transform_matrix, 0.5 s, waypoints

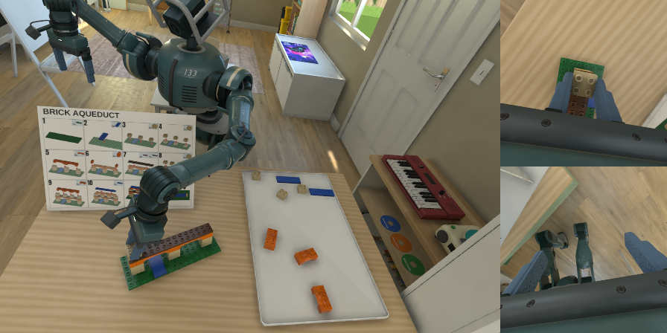R 359 -211 1074, 0 0 -100, 0 -100 0, 110. L 680 287 906, 28 -20 -94, -57 -82 1, 30. Base. Camera 923 599 1526, -72 -22 -66, -42 89 17
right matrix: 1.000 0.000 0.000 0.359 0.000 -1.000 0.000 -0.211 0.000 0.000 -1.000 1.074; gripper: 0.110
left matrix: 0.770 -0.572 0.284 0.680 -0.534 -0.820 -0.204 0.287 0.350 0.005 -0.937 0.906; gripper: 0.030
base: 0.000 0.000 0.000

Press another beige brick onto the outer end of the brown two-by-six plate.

left matrix: 0.786 -0.554 0.273 0.679 -0.520 -0.833 -0.192 0.286 0.334 0.009 -0.942 0.897; gripper: 0.000
